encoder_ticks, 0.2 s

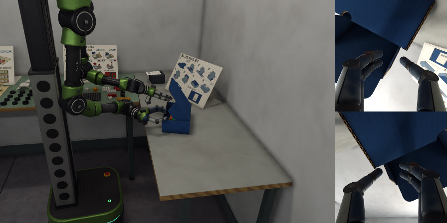R joints -34 -17 90 -83 -83 31, 488 -200 906, 97 -22 5, 19 94 29, 36, tips 0 -27 145, 12 26 146, -12 26 147. L joints -30 -10 96 -59 -38 -12, 564 -7 913, 80 -57 -17, 48 79 -37, 36, tips 0 27 146, 12 -25 146, -12 -26 147. Torso joints 676. Base. Camera 145 -1480 1613, 24 85 -46, 97 -25 4
1663,1854,3078,1099,1109,2401,36,0,-27,145,12,26,146,-12,26,147,1707,1935,3136,1374,1620,1911,36,0,27,146,12,-25,146,-12,-26,147,676,0,0,2048

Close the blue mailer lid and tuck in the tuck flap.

1615,1831,3090,1110,1063,2417,37,0,-28,145,12,26,146,-12,26,146,1715,1894,3179,1381,1626,1902,36,0,28,146,12,-26,146,-12,-25,147,676,0,0,2048
